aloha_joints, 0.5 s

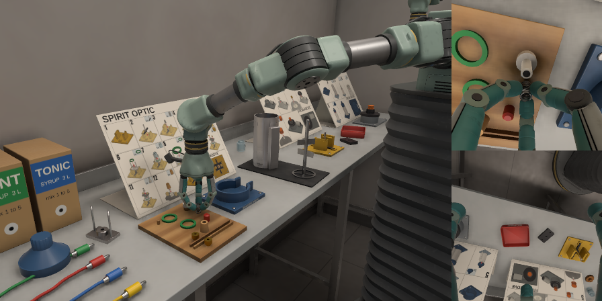R joints -18 128 21 111 -83 91 93, 393 -380 372, 0 0 -100, 0 100 0, 142, tips 0 -82 147, 71 41 147, -71 41 147. L joints 75 79 -111 55 -89 70 -81, 333 715 39, 0 0 -100, 84 -54 0, 12, tips 0 13 147, 13 -7 147, -12 -7 147. Torso joints 479. Base. Camera -372 1109 458, 78 -54 -32, -57 -82 -1
[1.304, 1.384, -1.932, 0.960, -1.552, 1.215, -1.421, 0.08, 0.000, 0.013, 0.147, 0.013, -0.007, 0.147, -0.012, -0.007, 0.147, -0.317, 2.236, 0.365, 1.937, -1.454, 1.590, 1.625, 1.00, 0.000, -0.082, 0.147, 0.071, 0.041, 0.147, -0.071, 0.041, 0.147, 0.479, 0.000, 0.000, 0.000]

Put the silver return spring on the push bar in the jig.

[1.360, 1.413, -1.927, 0.998, -1.619, 1.271, -1.412, 0.00, 0.000, 0.005, 0.142, 0.002, -0.001, 0.141, -0.001, -0.001, 0.140, -0.317, 2.236, 0.365, 1.938, -1.455, 1.590, 1.625, 1.00, 0.000, -0.082, 0.147, 0.071, 0.041, 0.147, -0.071, 0.041, 0.147, 0.479, 0.000, 0.000, 0.000]
